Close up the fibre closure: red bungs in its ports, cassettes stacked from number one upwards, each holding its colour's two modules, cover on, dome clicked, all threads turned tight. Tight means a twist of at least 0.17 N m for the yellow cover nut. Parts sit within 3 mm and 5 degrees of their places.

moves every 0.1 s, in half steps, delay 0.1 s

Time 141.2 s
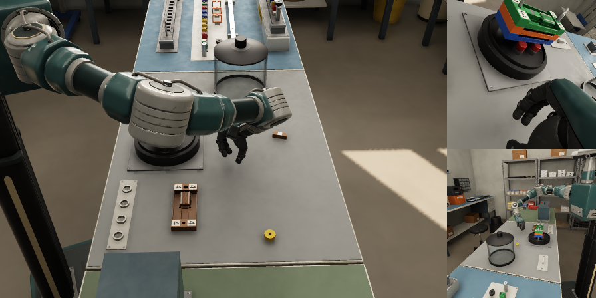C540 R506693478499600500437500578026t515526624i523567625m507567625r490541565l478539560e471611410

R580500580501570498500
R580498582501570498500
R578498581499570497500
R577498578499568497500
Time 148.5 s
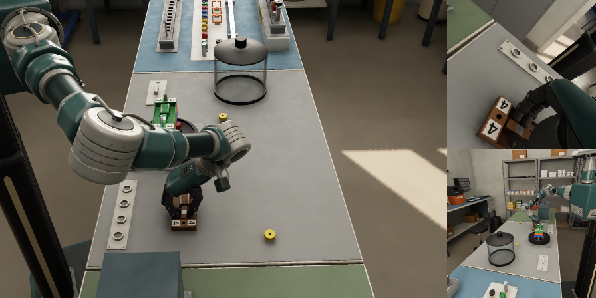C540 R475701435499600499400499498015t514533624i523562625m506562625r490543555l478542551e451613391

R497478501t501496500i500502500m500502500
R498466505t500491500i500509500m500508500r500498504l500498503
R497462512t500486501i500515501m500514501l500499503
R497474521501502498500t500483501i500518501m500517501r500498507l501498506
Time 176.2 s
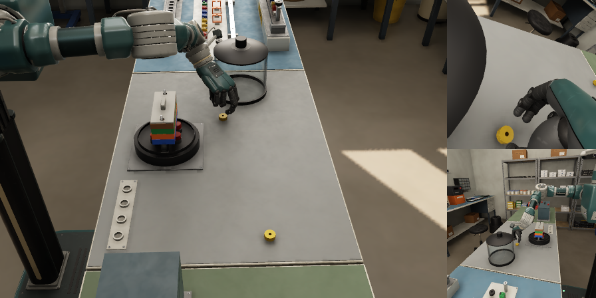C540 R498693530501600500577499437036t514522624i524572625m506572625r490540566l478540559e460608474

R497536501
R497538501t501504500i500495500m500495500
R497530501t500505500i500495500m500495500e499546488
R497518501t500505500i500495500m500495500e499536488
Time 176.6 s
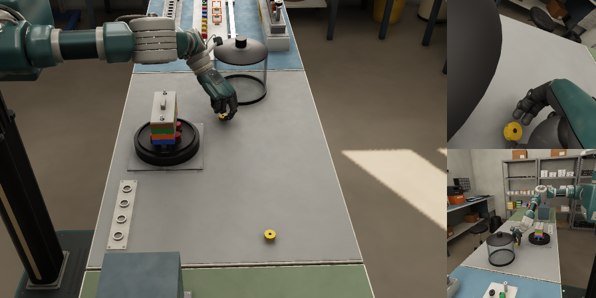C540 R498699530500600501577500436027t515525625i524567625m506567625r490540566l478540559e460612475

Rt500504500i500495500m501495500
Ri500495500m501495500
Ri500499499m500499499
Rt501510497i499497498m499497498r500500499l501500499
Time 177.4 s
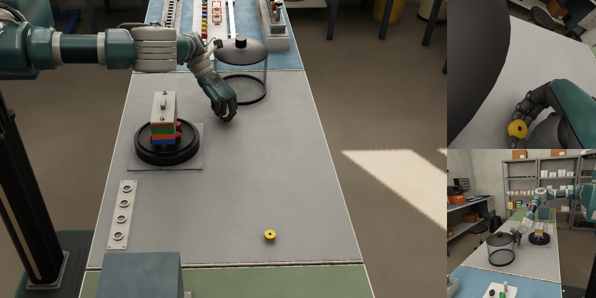C540 R499699530500600501577500436017t516531624i524563625m506562625r490540564l479540557e460616474

R460402456l500500498
R441392432r500500497l500501498
R426390415
R419388407m499491496r500501497l500501498
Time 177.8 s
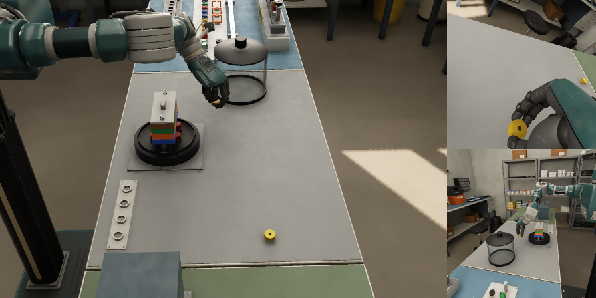C540 R491681522501600501577500437016t516531624i524563626m506562625r490540561l479540554e460602461

R415398405
R415416405
R418448409t501518494r499501498l500501498
R421482412
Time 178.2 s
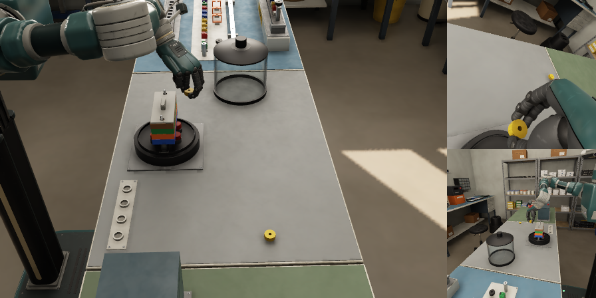C540 R474660502501600502577500437016t516531624i524563626m506562625r490541558l478541553e453588439

R435508429
R453524453r500502499
R474524475
R488512492
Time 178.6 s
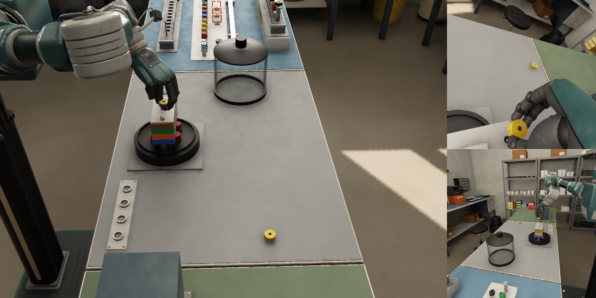C540 R461659486501600501577500437016t515531624i524563626m506562625r490542556l478542551e446588424

R496502500
hold
hold
R497506503
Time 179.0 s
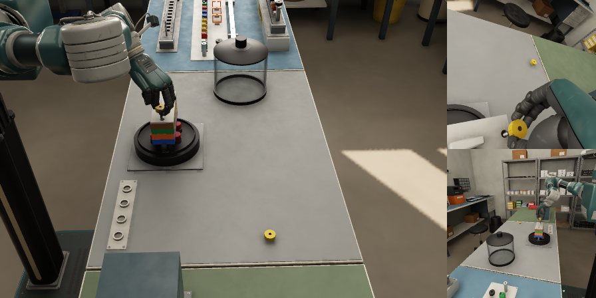C540 R460661485501600501577500437016t515531624i524563626m506562625r490543556l478542551e446589423

R496514505
R498516505
R498514504
R498512504
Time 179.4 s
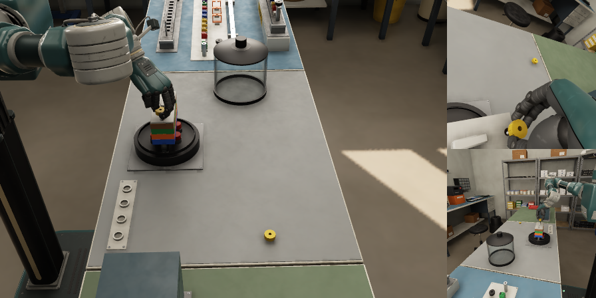C540 R459664485500600501577500437016t515531624i524563626m506562625r490543556l478542551e446590424

R497512501
R497510501
R497510501
hold
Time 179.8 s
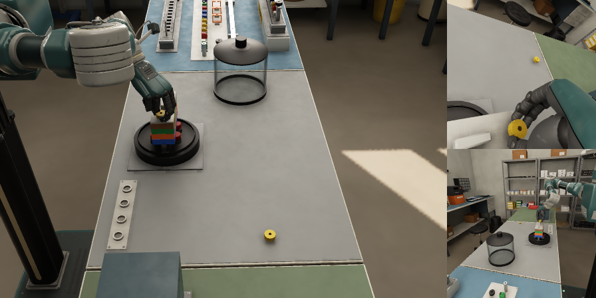C540 R459666485500600501577500437016t516531624i524563626m506561625r490543556l478542551e447592424

hold
R497502501500524500500t500518494i498488496m500492497e506480525
R497502501500550500500e514466548
R497502503497580501500e519458565
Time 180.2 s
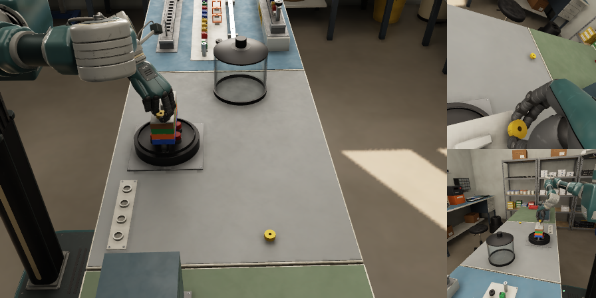C540 R460666485501600501570500428016t515531624i524562625m506561624r490543556l478542551e448590426

R497500503499602502500e517462569
R497500503500614500500
R497502503500616500500e513510525
R497502503500616500500
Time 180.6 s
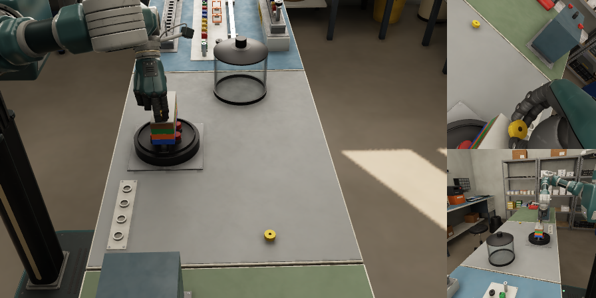C540 R460666485502600500504500400016t513531624i524562625m506561625r490543556l478542551e451584438

R497500503500616500500
R497502503500616500500
R497502503502616501500t503519494e491516465
R497502503502616501500
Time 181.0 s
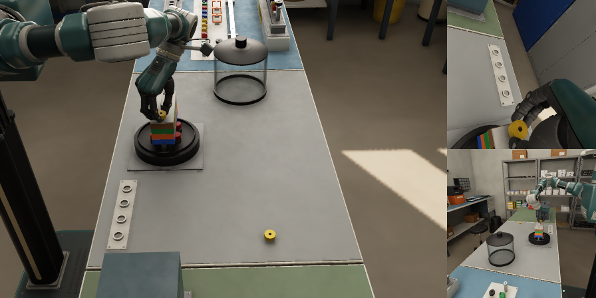C540 R460667485501600499429500430016t513531624i524562625m506561625r490543556l478542551e452588437

R497502503502616501500e478526437
R498502504500616500500
R499502502500614500500
R499502502501614498500
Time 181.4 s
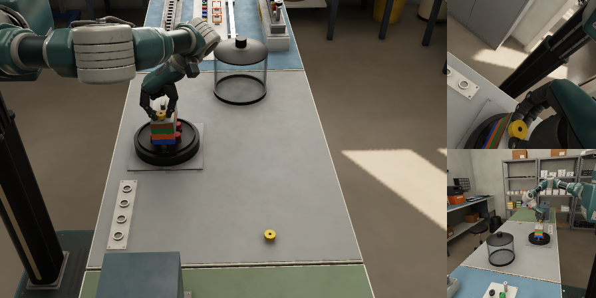C540 R460667485500600498400500506016t514531624i524562625m506561625r490543556l478542551e448592425

R499502502501616498500
R499502502501616498500t504519494e429498418
R499502502501616498500
R497502501501614498500
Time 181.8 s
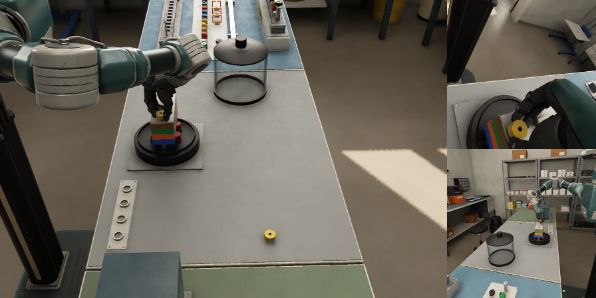C540 R460667485499600498438501578016t514531624i524562625m506561625r490543556l478542551e436592409

R498502499501610498500e424504440
R497502501501590498500e438508453
R497502501502568496500e454512466
R499502502501540498500
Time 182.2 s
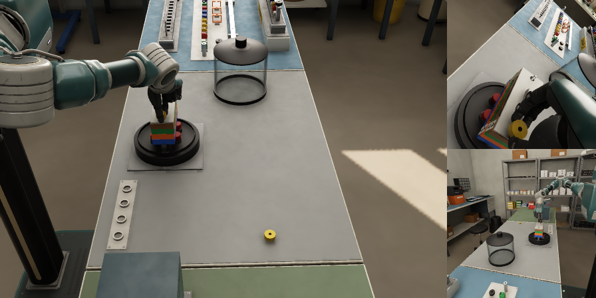C540 R460667485499600499504501600016t514531624i524562625m506561625r490543556l478542551e422592397

hold
hold
hold
R497498503t502511497i499494498m500496499
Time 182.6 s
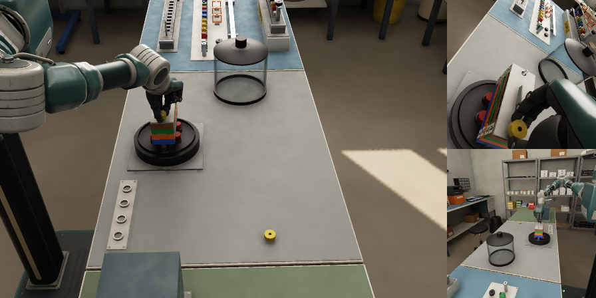C540 R460667485499600500517500599016t515531624i524562625m506561625r490543556l478542551e419592395

R494494504t500501500i500499500m500499500
R494494504t500499500i500501500m500501500
R496492505501496498500t500499500i500501500m500501500
R497486503501476498500t500499500i500502500m500502500
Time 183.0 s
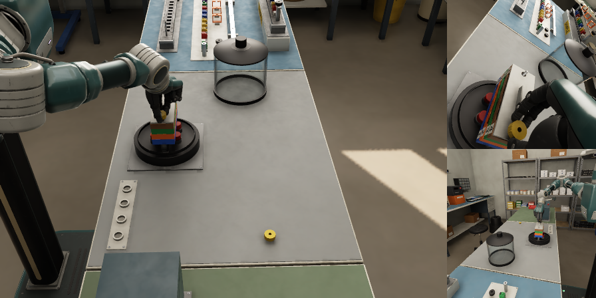C540 R459666485499600500516500599020t514528625i524563626m506562625r490543556l478542551e419592395

R497484501498450499500t500498500i500503500m500503500
R497488501498422499500t501495500i500505500m500506500r500499502l500499501
R499492502500400500500t501496500m500506499r500498506l501498505
R499496502500388500500t501498500i500503500m500504500r500499504l500499504
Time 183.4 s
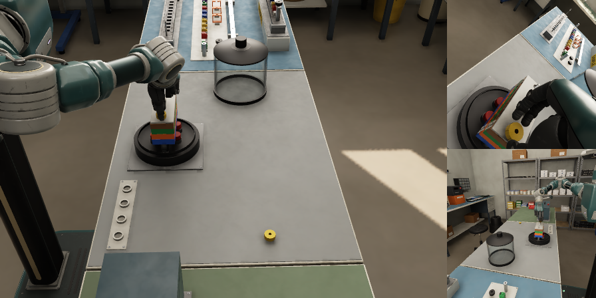C540 R459663485500600499474501597028t515525625i524567625m506567625r490543557l478541551e423594398

R498498504500384500500r500497504l501498504
R497500503500382500500r500498504l501498503e576502575
R497500501500382500500l501499503
R500500500498382499500
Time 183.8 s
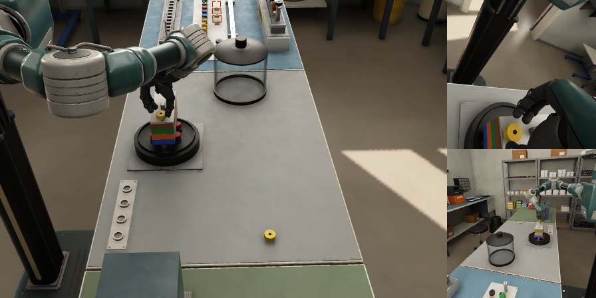C540 R459663485500600500411500545031t515524625i524569625m506570625r490540563l479538557e438596411

R500500500498382499500r500500502l500500501e551490577
R500500500498382499500l500500501
R499500502496382498500l500500501e532478567
R499500502497384497500r500501501e519446570
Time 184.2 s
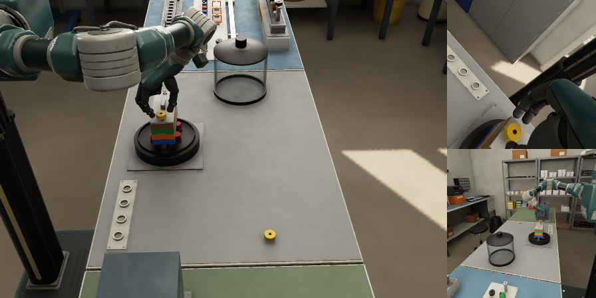C540 R460663485500600501408500462031t515524625i524569625m506570625r490540565l479539559e449595426

R499498502499384497500e508436561
R499498502498382499500e498434549
R499500502498382499500e492450532
R499502502498384499500
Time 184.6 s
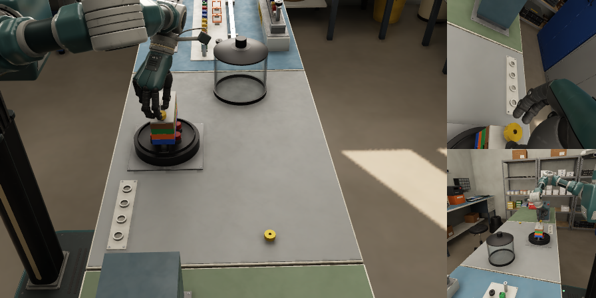C540 R460663485501600500469500405031t515524625i524569625m506570625r490540566l479539559e451583438

R499504502499384502500t500503500i500497500m501498500e488482488
R498508504500384500500t500506500i500495500m501495500
R498510504500386500500i500495500m500495500
R497510503500404500500t500505500i500495500m500495500e474494451
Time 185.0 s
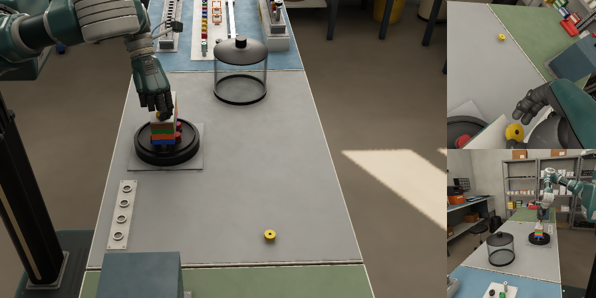C540 R460665485501600501551500414024t515527625i524566626m507567625r490540566l479539559e448578437

R497508503500430500500t500500499i500495500m500495500
R498506504500464500500i500495500m500495500
R498504504500494500500m500499500
R498502504501524498500t500509499i499497499m500498499r500500499
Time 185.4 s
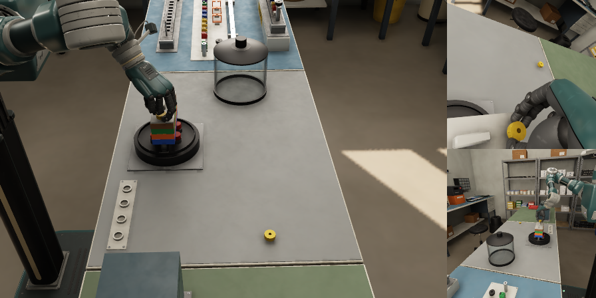C540 R460666485500600500582500442019t516527624i524561626m506562626r490540566l479539559e444577429

R498502504501548498500t501517496i499495498m500494497r500500497l501501498
R499500502500578500500t502522494i498492497m499490496
R498500499500602500500r500500497l501501497e526516545
R498500499500614500500i498491497m499489496r500500497
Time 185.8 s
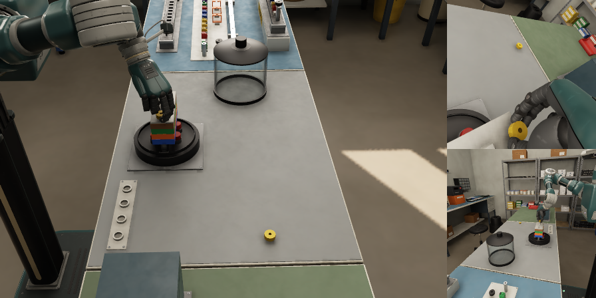C540 R460666485501600501551500414016t514530624i524560625m506563625r490540564l479540557e448579435

R498500499499618502500r500500497l500500498
R498500499499618502500r500500497l500500498e512522508
R496500500500616500500
R496502500500616500500t503520493m500490495r500501497l500501498
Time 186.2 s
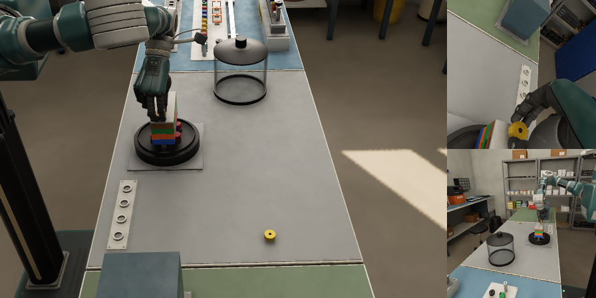C540 R460666485501600500469500405016t514531624i523560625m506562626r490540560l479540554e452583440

R496502500500616500500e493518466
R497500501500616500500r500501498l500501498
R497500501500616500500
R495500502500616500500r499501498l500501498
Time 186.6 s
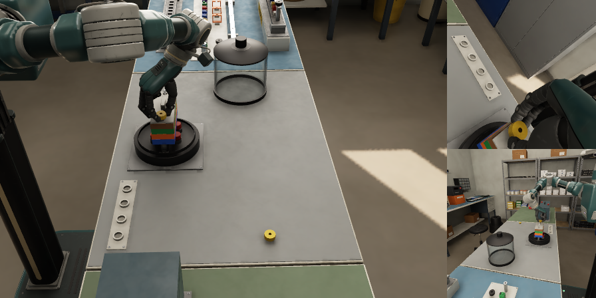C540 R460666485501600499408500461016t515531624i523560625m506562625r490541558l478541552e451587434

R495500502500616500500e460506427
R497500503501616498500
R497500503501616498500
R497500503501616498500
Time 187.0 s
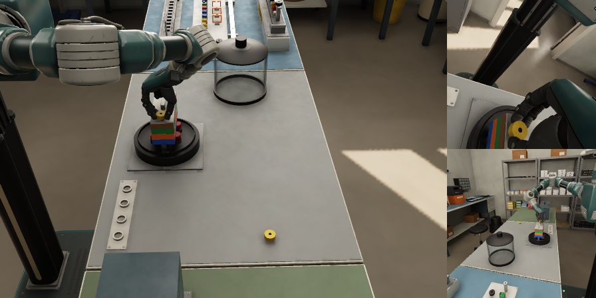C540 R459666485500600499410501543016t515531624i524560625m506562625r490542556l478542551e443588419

R497500503500616500500e424514416
R497502503500616500500e421524421
R498500504501614498500
R498500504501596498500e437502454
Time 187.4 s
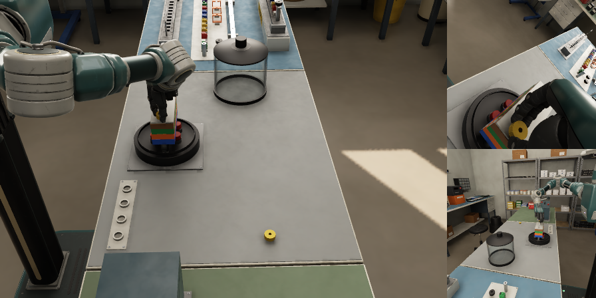C540 R459667485499600499473500596016t515531624i524560625m506563625r490542556l478542551e428591402

R498500504501570498500e456516467
R498500504500540500500
hold
hold
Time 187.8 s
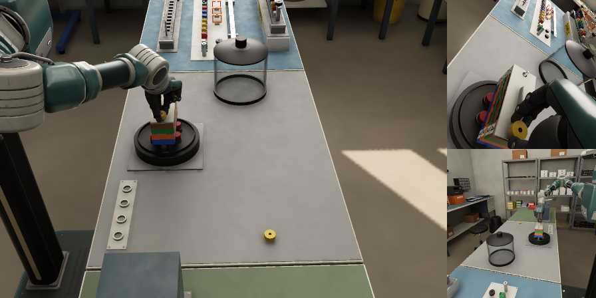C540 R459667485499600500516500599016t515531624i524560625m506563625r490542556l478542551e419591396

hold
R498498504t502511497i499495498m500494498
R498496504t500501500i500499500m500499500
Rt500499500i500501500m500501500
R497494503500496500500t500499500i500502500m500502500
R497488501500476500500t500499500i500502500m500502500
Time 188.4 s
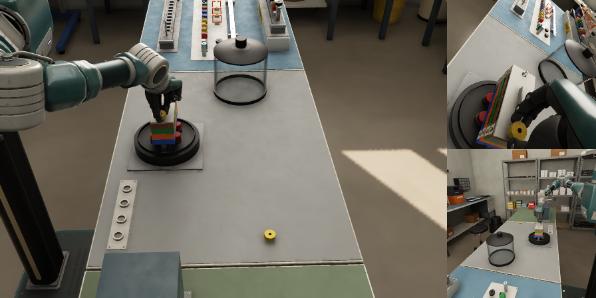C540 R459666485500600500516500599019t515529624i524561626m506563626r490542556l478542551e419591396

R497484501500452500500t500499500i500503500m500503500
R499488502500422500500t500496500i500507500m500505500r500498502l500499501
R499494502500400500500m500504500r500498506l501498505
R499496502500388500500r500499505l500499504
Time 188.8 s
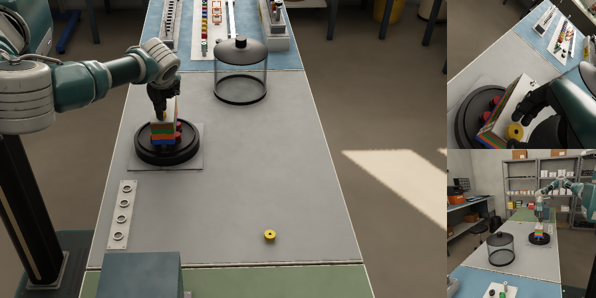C540 R459664485500600500483500599025t515527624i524565626m506567625r490542556l478542551e423594398

R497498501500384500500l501498504
R497498501500382500500r500500502l501498503
R497500501498382499500r500500502l501499503e571496582
R497500501498382499500r500500502
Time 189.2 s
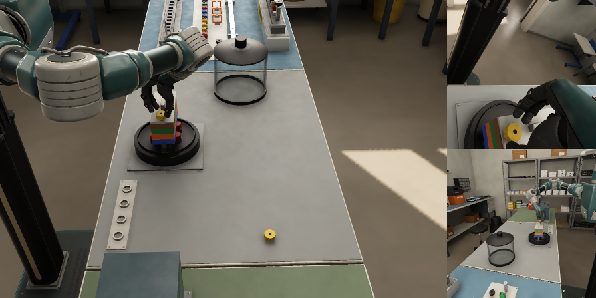C540 R459663485500600500416500554030t515524624i524569626m506569626r490540562l479539556e438597410

R497500501498382499500r500500502l500500502
R500500500498382499500r500500502e541490571
R500500500498382499500r500500502l500500501e531474568
R499500502499384497500e519452565
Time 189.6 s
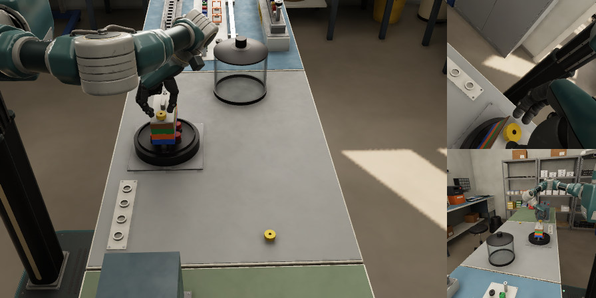C540 R459663485500600500404500472031t515524624i524569626m506569626r490540565l479539559e449595426

R499500502499384497500e509440559
R499498502498382499500e499436550
R499500502498382499500e493444536
R499502502498384499500
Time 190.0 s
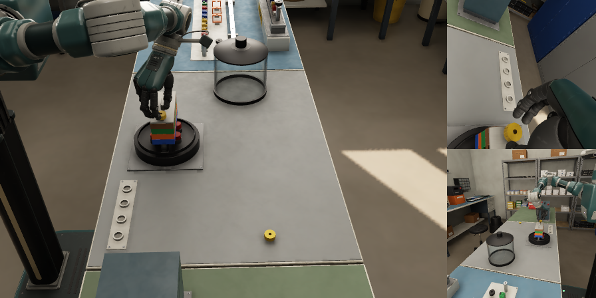C540 R460663485501600500458501409031t515524624i524569626m506569626r490540566l478539559e451584438

R499504502500384500500t500503500i500497500m500497500
R498508504500384500500t500505500i500494500m500495500e483486470
R498510504500386500500t500505500m500495500e476486456
R496508505498404499500t500505500i500494500m500494500e477494454
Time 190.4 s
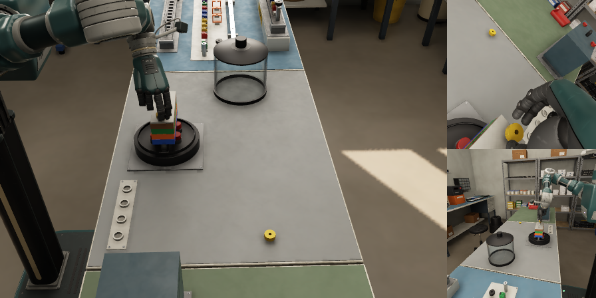C540 R460664485501600501541500409025t515526624i524566626m506567626r490540566l478539559e448578437

R497508503498430499500t500499500i500494500m500495500e479500458
R498506504500464500500t500499500i500494500m500497500e487500475
R499504502500494500500t500505499i499498499m500498499
R498502504500524500500t501515496i499496498m500496498r500500498l501501498
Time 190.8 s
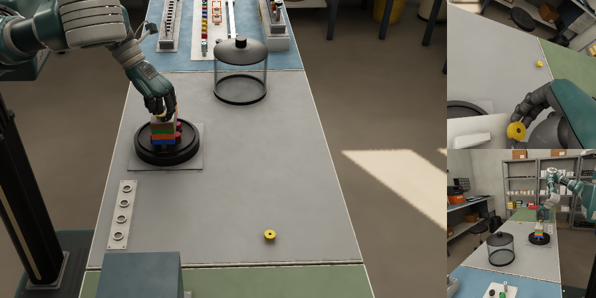C540 R460666485501600500582500442020t515527625i524561626m506562626r490540566l478539559e444577429

R498502504500548500500t502522493i498493496m500493496r500500497
R499502502501578498500t502522493i499491497m500491496l501500497
R498502499501602498500m500490496r500500497l501500497e527518543
R498500499500614500500r500500497
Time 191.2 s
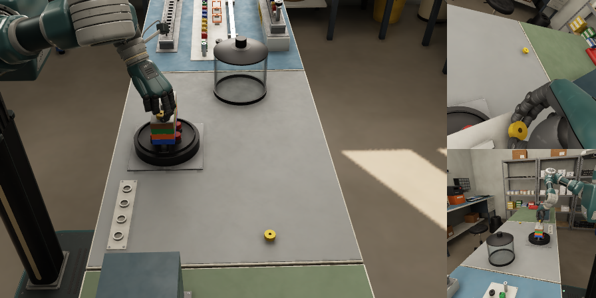C540 R460666485501600501559500419016t514530624i524560625m506562625r490540563l479539557e448579435

R498500499500618500500l500500498
R498500499500618500500t504520494i498492497r500501497l500500498e510522507
R497500501500616500500
R497502501500616500500r500501497l500501498
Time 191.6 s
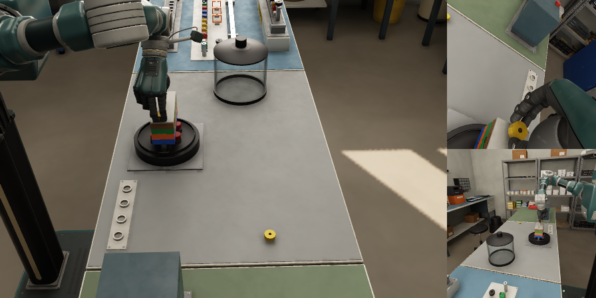C540 R460666485501600500479500402016t514530624i524559625m507562625r490540560l479539554e452583440

R496502500502618501500e493518466
R496500500502618501500
R496500500500616500500r500501499l500501499
R497502501500616500500
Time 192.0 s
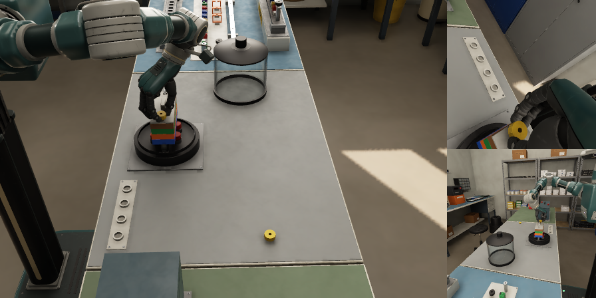C540 R460666485501600499413500451016t515530624i524560625m507562625r490541557l479540552e450587434

R497502503501616498500e462508428
R497502503501618498500r500501499l500501499
R497500503501618498500
R497502503500616500500
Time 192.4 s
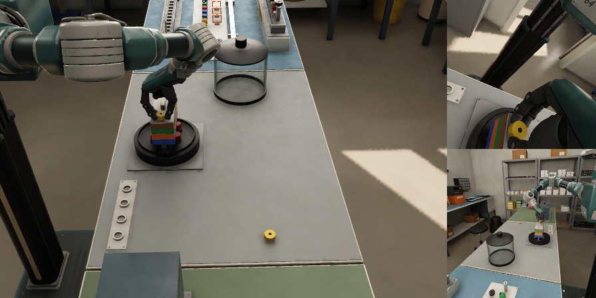C540 R459667485500600499406501533016t515530624i524560625m507562625r490542557l478541551e443588419

R497502503501616498500e424516416
R497502503501616498500e419524418
R499500502501614498500
R498500504501596498500e439504455
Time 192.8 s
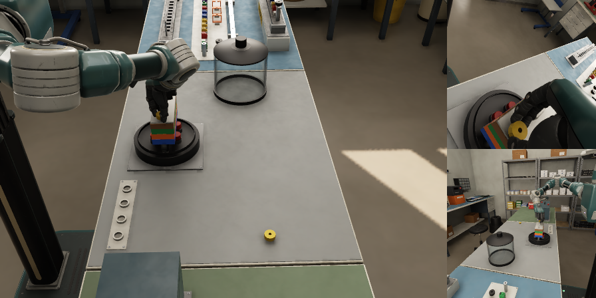C540 R459667485500600499463501593016t515530624i524560625m507562625r490543556l478542551e428591402

R498500504501570498500e455518464
R498500504503538499500
R498500504501514498500
hold
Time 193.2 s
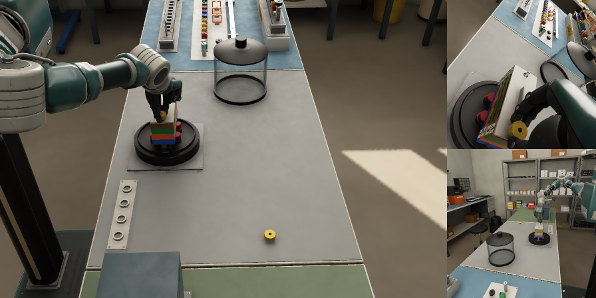C540 R459667485499600501515500599016t515530624i524560625m507562625r490543556l478542551e419592395

hold
R498498504500500500500t503516495i498493498m499492497
R498496504t501506498i499497499m500497499
R498494504t500499500i500501500m500501500
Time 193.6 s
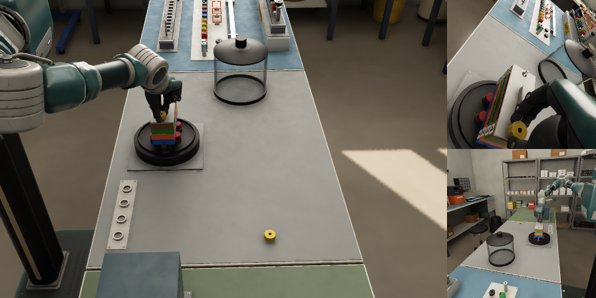C540 R459666485500600500516500599016t515530624i524560625m507562625r490543556l478542551e419592395

R498492504498496499500
R497488501498478499500t500499500i500502500m500502500
R497484501500454500500t500499500i500502500m500503500
R497488501500424500500t500496500i500506500m500505500r500500501l500500501e536536514
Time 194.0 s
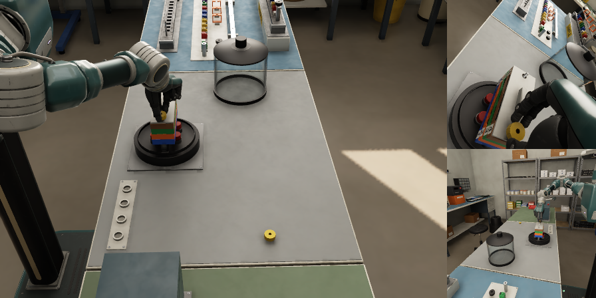C540 R459665485500600500510500600020t515528625i524562625m507564625r490543556l478542551e419592396

R497492501499400502500i500506500m500505500r500500503l500498504
R497498501499388502500i500505500r500499503l500499503
R498498504500386500500t500499500r500498506l500499504
R497500503500386500500r500499504
